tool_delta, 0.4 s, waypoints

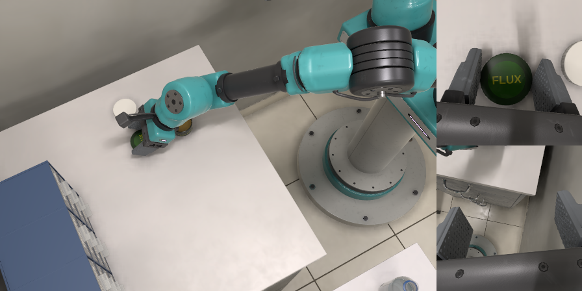R 65 773 714, -56 72 -41, -72 -18 67, 94. L -192 1017 459, -63 76 -14, -20 1 98, 57. Camera 1047, -1 92 40, 100 1 0

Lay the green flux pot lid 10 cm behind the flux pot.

R500500500 L495500506500500500495
